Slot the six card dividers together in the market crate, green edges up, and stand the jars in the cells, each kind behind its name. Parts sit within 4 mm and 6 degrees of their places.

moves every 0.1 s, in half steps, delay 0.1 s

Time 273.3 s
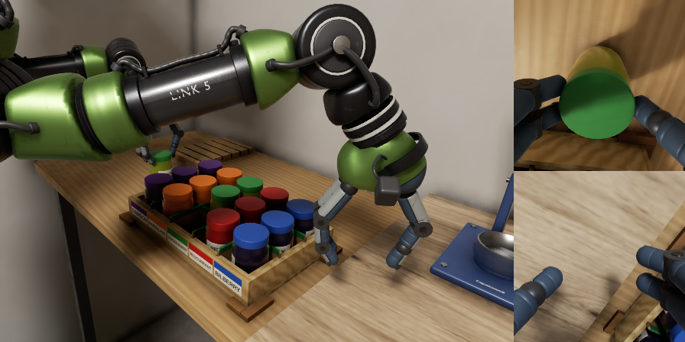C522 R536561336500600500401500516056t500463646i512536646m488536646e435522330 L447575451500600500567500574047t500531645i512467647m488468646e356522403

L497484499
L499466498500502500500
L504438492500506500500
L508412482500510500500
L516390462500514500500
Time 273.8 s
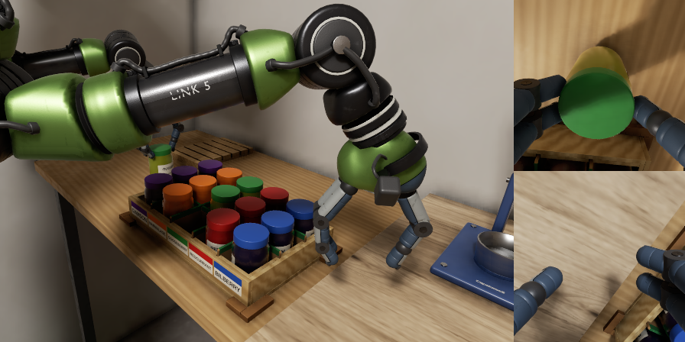C522 R536561336500600500401500516056t500463646i512536646m488536646e435522330 L447569450500600500568500573047t500531645i512467647m488468646e356522403

L526382442500520500500
L536382423500526500500
L544392410500528500500
L551416394500530500500
L557440382500532500500
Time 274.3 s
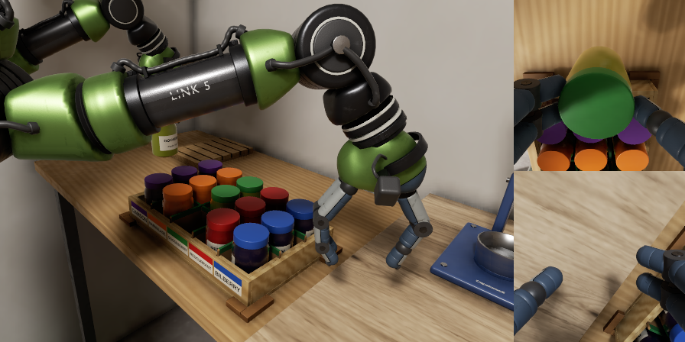C522 R536561336500600500401500516056t500463646i512536646m488536646e435522330 L454547438500600501578500562047t500531645i512467647m488468646e361523406

L560466372500534500500
L563484367498536501500
L564494364498536501500
L566498364498534501500
L565498366497532499500
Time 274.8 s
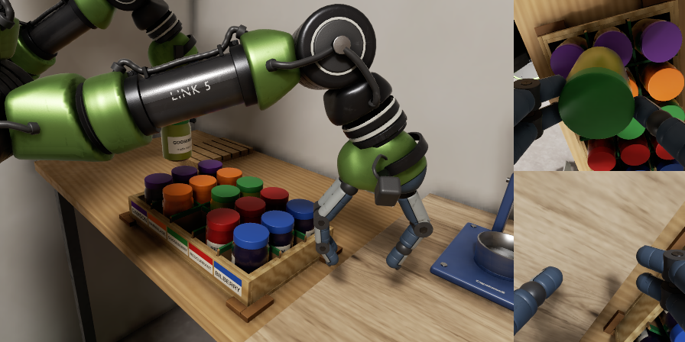C522 R536561336500600500401500516056t500463646i512536646m488536646e435522330 L466542412500600501591500542047t500531645i512467647m488468646e371523409

L563502369497530499500
L556516384499526498500
L546534403499522498500
L529558434499518498500
L516576462497514499500
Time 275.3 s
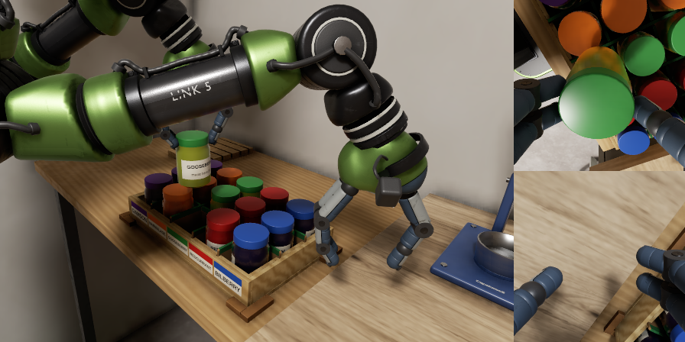C522 R536561335500600500401500516056t500463646i512536646m488536646e435522330 L478545388500600501597500524047t500531645i512467647m488468646e383522405

L505574483498510501500
L498560494
L497534499
L497516499499502498500
hold
